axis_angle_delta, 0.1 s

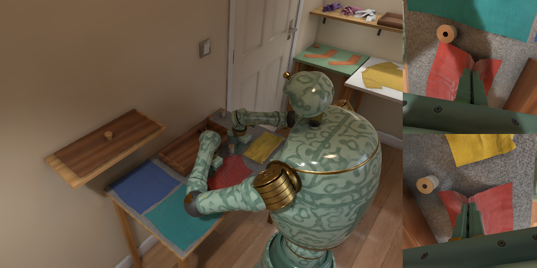R 459 -117 82, 0 1 -100, -100 0 0, 2. L 461 92 82, -1 1 -100, 100 -1 -1, 2. Base. Camera -168 816 1106, 53 -57 -63, -75 -67 -3

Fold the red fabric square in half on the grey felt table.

right position: 1.1 0.0 2.0; rotation: 0.38 0.91 -0.18 0.1; gripper: 0.1
left position: 1.1 -0.1 2.0; rotation: 0.08 1.00 -0.04 0.1; gripper: 0.4
base: 0.0 0.0 0.0
